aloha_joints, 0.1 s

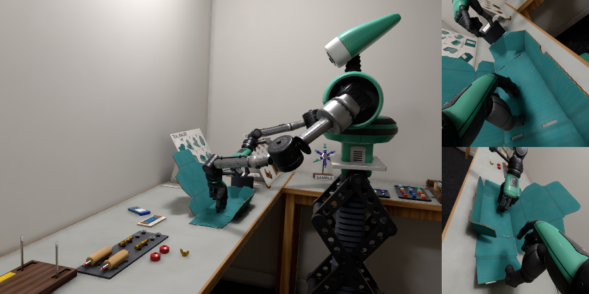R joints 46 60 -65 99 93 -41 -34, 453 -167 902, -2 13 -99, 53 84 10, 40, tips 14 9 115, 15 84 115, 7 44 74, -10 40 66, -21 39 60. L joints 47 27 -61 65 88 -62 -71, 485 76 818, 0 0 -100, 1 100 0, 45, tips 14 -17 125, 24 -78 126, 7 -77 125, -10 -40 66, -22 -39 59. Torso joints 355. Base. Camera 129 1681 1292, 22 -97 -14, -97 -23 5
[0.820, 0.472, -1.068, 1.142, 1.540, -1.082, -1.243, 0.47, 0.014, -0.017, 0.125, 0.024, -0.078, 0.126, 0.007, -0.077, 0.125, -0.010, -0.040, 0.066, -0.022, -0.039, 0.059, 0.803, 1.041, -1.143, 1.735, 1.621, -0.721, -0.591, 0.42, 0.014, 0.009, 0.115, 0.015, 0.084, 0.115, 0.007, 0.044, 0.074, -0.010, 0.040, 0.066, -0.021, 0.039, 0.060, 0.355, 0.000, 0.000, 0.000]

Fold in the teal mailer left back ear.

[0.795, 0.532, -1.046, 1.222, 1.538, -1.059, -1.167, 0.38, 0.015, -0.023, 0.124, 0.024, -0.073, 0.126, 0.007, -0.072, 0.125, -0.010, -0.040, 0.066, -0.021, -0.039, 0.059, 0.851, 1.017, -1.188, 1.905, 1.278, -0.701, -0.180, 0.41, 0.014, 0.009, 0.114, 0.015, 0.084, 0.115, 0.007, 0.044, 0.074, -0.010, 0.040, 0.066, -0.021, 0.039, 0.059, 0.355, 0.000, 0.000, 0.000]
